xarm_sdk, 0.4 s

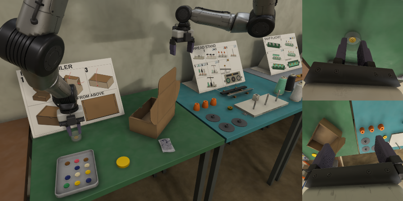R 350 -201 299, 0 0 -100, 0 -100 0, 94. L 281 373 44, 0 0 -100, -6 -100 0, 27. Base. Camera -447 379 541, 78 -40 -48, -45 -89 0
right.set_servo_cartesian([350.4, -201.2, 299.1, 179.9, 0.0, 0.1])
right.set_gripper_position(850)
left.set_servo_cartesian([281.0, 373.3, 44.3, 179.9, 0.1, -3.3])
left.set_gripper_position(243)
base.move(0.0, 0.0, 0.0)

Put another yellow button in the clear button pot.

left.set_servo_cartesian([260.1, 373.1, 57.0, 179.9, 0.1, -3.3])
base.move(-0.1, -0.1, 0.0)
